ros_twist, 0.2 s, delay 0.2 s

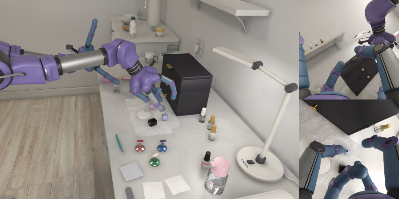R 863 -319 87, 53 -23 -82, -39 -92 0, 45, tips 0 -32 179, 55 0 179, 0 33 179, 26 0 113. L 759 -26 219, 50 -75 43, -85 -53 5, 44, tips 0 32 179, 143 0 160, 0 -31 179, -146 0 157. Camera 387 -989 608, 45 72 -53, 86 -50 6

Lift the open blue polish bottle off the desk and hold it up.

right_twist: {linear: {x: 0.014, y: -0.010, z: -0.048}, angular: {x: 0.02, y: 0.00, z: 0.00}}
right_gripper: {position: 0.045}
right_thumb: {thumb_x: 0.000, thumb_y: 0.000, thumb_z: 0.000}
right_index: {index_x: 0.000, index_y: 0.000, index_z: 0.000}
right_middle: {middle_x: 0.000, middle_y: 0.000, middle_z: 0.000}
right_ring: {ring_x: 0.000, ring_y: 0.000, ring_z: 0.000}
left_twist: {linear: {x: 0.000, y: 0.000, z: 0.000}, angular: {x: 0.00, y: 0.00, z: 0.00}}
left_gripper: {position: 0.044}
left_thumb: {thumb_x: 0.000, thumb_y: 0.000, thumb_z: 0.000}
left_index: {index_x: 0.000, index_y: 0.000, index_z: 0.000}
left_middle: {middle_x: 0.000, middle_y: 0.000, middle_z: 0.000}
left_ring: {ring_x: 0.000, ring_y: 0.000, ring_z: 0.000}
